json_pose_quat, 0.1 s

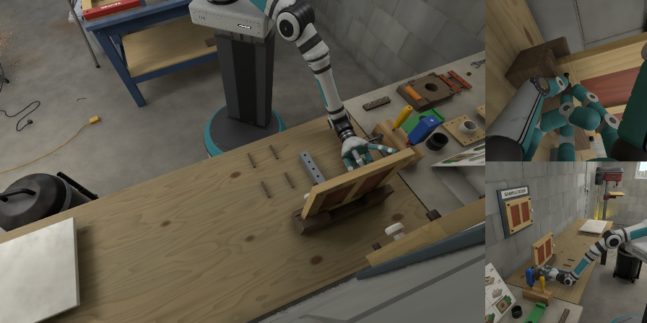R 457 725 74, 79 61 -2, 58 -75 32, 12, tips 0 -9 147, 111 -36 130, 9 13 148, -9 14 149, 20 7 93. Base. Camera 994 539 906, -43 -26 -86, -41 91 -7
{"arm": {"position": [0.457, 0.725, 0.074], "rotation": [0.115, -0.630, -0.334, -0.691], "gripper": 0.012, "thumb": [0.000, -0.009, 0.147], "index": [0.111, -0.036, 0.130], "middle": [0.009, 0.013, 0.148], "ring": [-0.009, 0.014, 0.149], "little": [0.020, 0.007, 0.093]}, "base": [0.000, 0.000, 0.000]}

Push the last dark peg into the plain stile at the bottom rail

{"arm": {"position": [0.459, 0.728, 0.074], "gripper": 0.000, "thumb": [0.000, -0.006, 0.146], "index": [0.112, -0.036, 0.129], "middle": [0.008, 0.011, 0.147], "ring": [-0.007, 0.011, 0.147]}}
